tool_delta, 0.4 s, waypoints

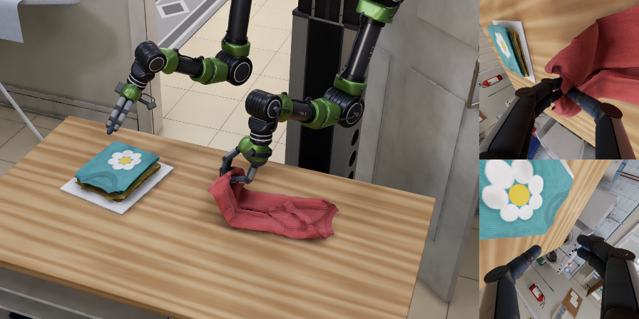R -364 1137 1750, -42 56 -72, 27 -68 -68, 54, tips 0 -36 145, 12 35 146, -12 35 147. L -22 1174 1570, -63 77 8, 66 58 -48, 1, tips 0 17 143, 12 0 145, -12 -1 146. Base. Camera 1293, 1 58 81, 100 -1 0

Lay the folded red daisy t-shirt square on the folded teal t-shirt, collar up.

R529523506485496558501t500500500i500500500m500500500 L513552417523492498499t500473486i500522486m500521487 B500500500
